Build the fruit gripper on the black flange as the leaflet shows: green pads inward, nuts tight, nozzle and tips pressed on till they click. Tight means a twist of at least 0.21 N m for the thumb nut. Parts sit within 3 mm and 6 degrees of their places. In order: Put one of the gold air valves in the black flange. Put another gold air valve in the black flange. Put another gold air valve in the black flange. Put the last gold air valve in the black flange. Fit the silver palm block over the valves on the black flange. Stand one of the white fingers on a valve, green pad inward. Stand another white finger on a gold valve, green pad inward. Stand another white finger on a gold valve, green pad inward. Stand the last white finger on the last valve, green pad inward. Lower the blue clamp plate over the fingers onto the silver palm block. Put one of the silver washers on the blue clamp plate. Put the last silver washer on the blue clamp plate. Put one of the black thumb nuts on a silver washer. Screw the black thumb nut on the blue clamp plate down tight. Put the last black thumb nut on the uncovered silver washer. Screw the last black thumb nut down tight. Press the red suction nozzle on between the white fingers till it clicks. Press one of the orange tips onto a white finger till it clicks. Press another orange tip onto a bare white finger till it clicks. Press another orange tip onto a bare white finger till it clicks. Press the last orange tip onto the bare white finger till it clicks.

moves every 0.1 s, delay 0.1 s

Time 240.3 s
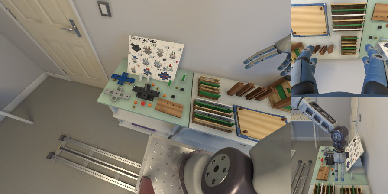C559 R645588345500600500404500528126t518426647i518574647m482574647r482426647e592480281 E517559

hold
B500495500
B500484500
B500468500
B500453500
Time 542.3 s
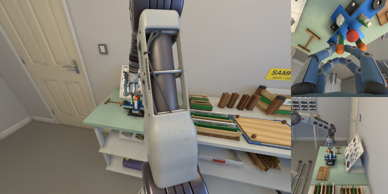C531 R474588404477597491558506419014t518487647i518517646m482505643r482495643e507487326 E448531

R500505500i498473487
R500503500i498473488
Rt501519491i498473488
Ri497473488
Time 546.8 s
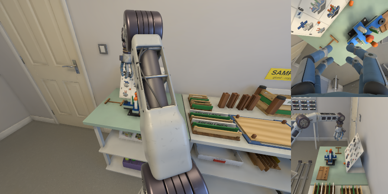C531 R466564431488599495559503419035t518475647i518525647m482525647r482475647e499499342 E448531

hold
R501495499500498500500t500502500i500498500m500498500r500502500
R503493497501494500500t500504499i500496499m500496499r500504499
R506499492502486499500t500508498i500491498m500490498r500510498
R509509488503478499500t500501500i500499500m500499500r500501500
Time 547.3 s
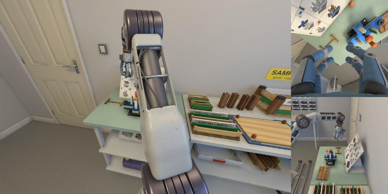C531 R467563430488599495561504421032t518476647i518524646m482524647r482476647e500499342 E448531

R511517485504471498500
R514519482504468498500
R514520481504467498500
R515519482504466498500
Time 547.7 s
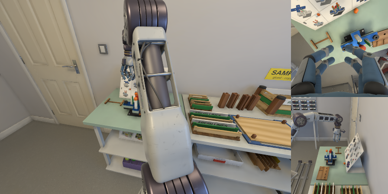C531 R472568424492600497586505449028t518478647i518522646m482522646r482478647e502494336 E448531

R514519482503466498500
R514519481503466497500
R513519482502468497500
R513517483502470497500
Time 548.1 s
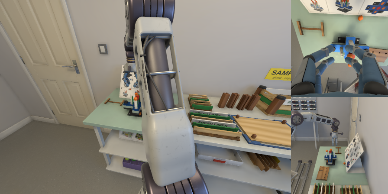C531 R478577416497600499600503501029t518478647i518523646m482522647r482478647e504488328 E448531

R511515487501474498500
R509511489501479499500
R506508493500486499500
R503505495500492499500
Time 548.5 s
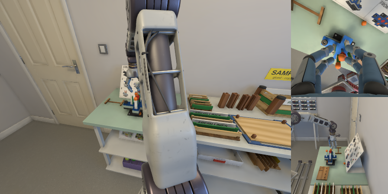C531 R483583411499600500594501535029t518478647i518523646m482522647r482478647e505486325 E448531

R501502498
R500501499500499500500
hold
R500500500
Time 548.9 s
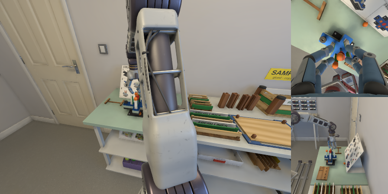C531 R483584410500600500592500540029t518478647i518523646m482522647r482478647e505486324 E448531

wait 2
R501505499
R502509499
R502512499
R501511500
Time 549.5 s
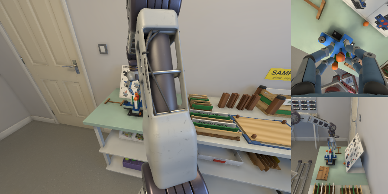C531 R484587410500600500592500540029t518478647i518523646m482522647r482478647e505486325 E448531

R500507500
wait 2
Rm500497501r500503501
hold
Rm500497501r500503501
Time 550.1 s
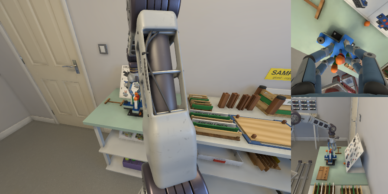C531 R484589410500600500592500540029t518478647i518523646m482522647r482478647e505487326 E448531

Rm500496501r500504501
Rm500496500r500504500
Rm500495500r500505500
Rm500494499r500506499
Rr500506499
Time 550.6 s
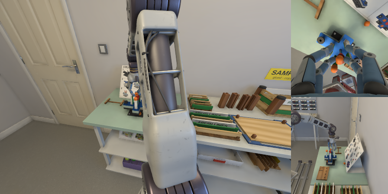C531 R484589410500600500592500540029t518478647i518523646m482518648r482483648e505487326 E448531

Rr500506499
hold
hold
R500492500r500505498
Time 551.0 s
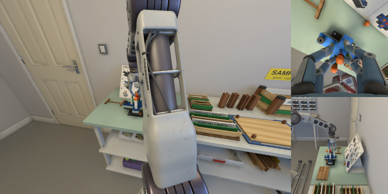C531 R484589410500600500592500540029t518478647i518523646m482518648r482484648e505487326 E448531

R502484500500498502500
R511485502502492508500
R522495505503485515500
R530503506505480521500
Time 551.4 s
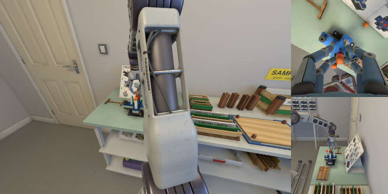C531 R486584410493600501588506546029t518477647i518523646m482518649r482485648e510485323 E448531

R534508507508478524500
R535509507511477525500
R535510507513477524500
R535510507515478524500
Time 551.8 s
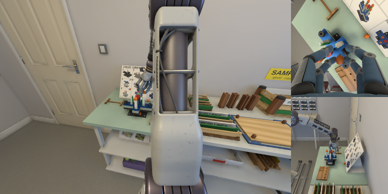C531 R499587413460591505564525572029t518477647i518523646m482518649r482485648e522487327 E448531

R535510507517479524500
R535510508519481524500
R535511507521482523500
R534516507522484523500
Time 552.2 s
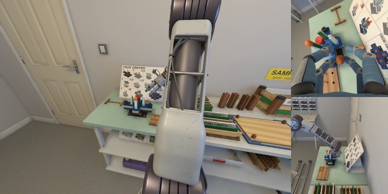C531 R513590417430571509533521592029t518477647i518523646m482518649r482485648e537495336 E448531

R532524507522486522500
R523539505516490516500
R513551503510494509500
R505551501505498504500
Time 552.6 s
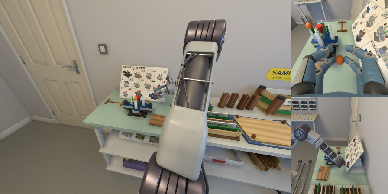C531 R523602419412547510513502599029t518477647i518523646m482518649r482485648e551511349 E448531

R502542500
R500529500500500500500
R499518500
R500508500
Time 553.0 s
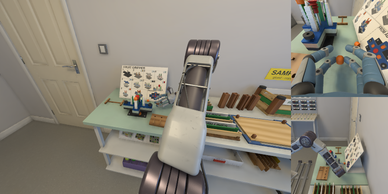C531 R524617419411544510512500599029t518477647i518523646m482518649r482485648e554519355 E448531

hold
hold
hold
hold
R500503499
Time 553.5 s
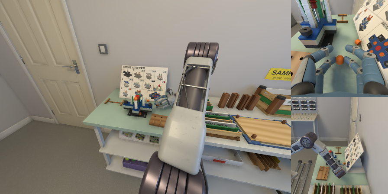C531 R524618419411545510512500599029t518477647i518523646m482518649r482485648e554520355 E448531

R500507499
R500508499501500500500
R500506499
R500505499
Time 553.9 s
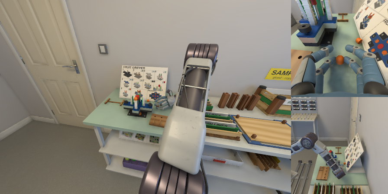C531 R524621419411545511512499599029t518477647i518523646m482518649r482485648e555521356 E448531

R500504500
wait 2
Rm500505500r500496500
Rm500504499r500497499
Rr500497499
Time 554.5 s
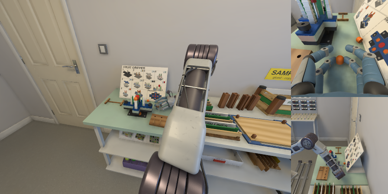C531 R524622419411545511512499599029t518477647i518523646m482519648r482484648e555521356 E448531

Rm500505500r500496500
Rm500507501r500494501
Rm500507502r500492502
Rr500492502
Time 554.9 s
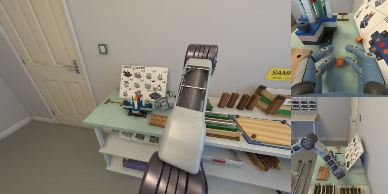C531 R524622419411545511512499599029t518477647i518523646m482523648r482480647e555521356 E448531

Rm500501501r500492502
Rm500499501
hold
Rm500495499r500503500
Rm500493498r500506499
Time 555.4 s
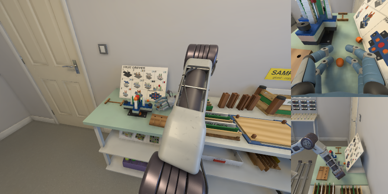C531 R524622419411545511512499599029t518477647i518523646m482524649r482475649e555521356 E448531

R500500499m500492497r500508499
R503496500m500497499r500509498
R507490499m500502501r500508499
R509488499m500505501r500498500
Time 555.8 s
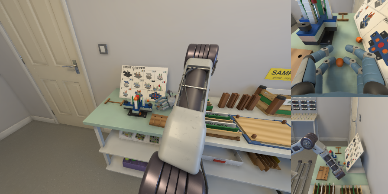C531 R526620419411545511512499599029t518477647i518523646m482519647r482484647e555520355 E448531

R507491499r500494500
R504495500m500504499r500492500
hold
hold
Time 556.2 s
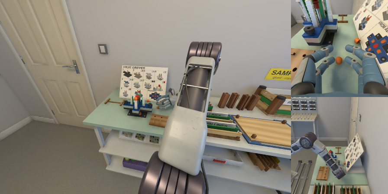C531 R528617419411545511512499599029t518477647i518523646m482523648r482478647e556519354 E448531

Rr500498499
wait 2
R500494500500500498500t500501500i500499500m500498499r500502500
R500490499499500495500
R500491499498500486500
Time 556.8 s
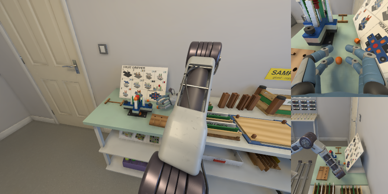C531 R528617418412545511512499599029t518478647i518523646m482524647r482476646e556518353 E448531

R500498499496500477500m500499500
R500500499496500471500
R501503500495500468500
R500502499495500467500
